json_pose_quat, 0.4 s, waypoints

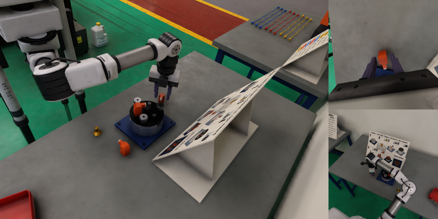R 642 271 889, 0 0 -100, 83 56 0, 38. Base. Camera 1065 -232 1467, -44 55 -71, 70 70 12
{"arm": {"position": [0.642, 0.271, 0.889], "rotation": [0.001, 0.467, 0.884, 0.002], "gripper": 0.038}, "base": [0.000, 0.000, 0.000]}

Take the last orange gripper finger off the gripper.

{"arm": {"position": [0.643, 0.267, 0.927], "rotation": [0.001, 0.482, 0.876, 0.001]}}
